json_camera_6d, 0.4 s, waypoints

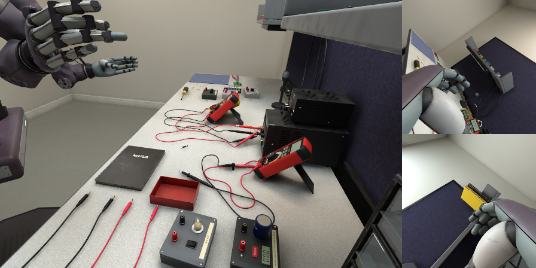R -148 -173 344, 98 -17 4, 7 18 -98, 105, tips 15 -24 137, 19 109 141, 4 81 136, -12 91 136, -29 103 122. L -323 -305 919, 95 6 -31, -30 49 -81, 114, tips 15 24 137, 21 -109 141, 4 -109 141, -13 -110 136, -28 -111 118. Camera 1206, 3 -88 -47
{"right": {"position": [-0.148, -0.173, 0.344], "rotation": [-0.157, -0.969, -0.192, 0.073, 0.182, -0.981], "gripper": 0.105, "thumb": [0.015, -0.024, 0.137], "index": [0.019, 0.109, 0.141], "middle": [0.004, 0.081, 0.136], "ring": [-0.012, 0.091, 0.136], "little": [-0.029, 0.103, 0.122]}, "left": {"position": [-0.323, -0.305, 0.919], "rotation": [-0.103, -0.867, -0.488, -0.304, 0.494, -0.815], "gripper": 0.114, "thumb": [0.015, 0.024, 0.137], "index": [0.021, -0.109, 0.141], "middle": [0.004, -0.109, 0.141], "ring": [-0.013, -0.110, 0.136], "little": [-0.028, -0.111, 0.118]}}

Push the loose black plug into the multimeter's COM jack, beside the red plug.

{"right": {"position": [-0.147, -0.173, 0.343], "rotation": [-0.159, -0.969, -0.191, 0.072, 0.182, -0.981], "gripper": 0.082, "thumb": [0.015, -0.024, 0.137], "index": [0.016, 0.109, 0.141], "middle": [0.007, 0.035, 0.081], "ring": [-0.008, 0.031, 0.076], "little": [-0.023, 0.030, 0.067]}, "left": {"position": [-0.324, -0.305, 0.920], "rotation": [-0.104, -0.867, -0.487, -0.304, 0.494, -0.815], "gripper": 0.114, "thumb": [0.015, 0.024, 0.137], "index": [0.021, -0.109, 0.141], "middle": [0.004, -0.109, 0.141], "ring": [-0.013, -0.110, 0.136], "little": [-0.028, -0.111, 0.118]}}
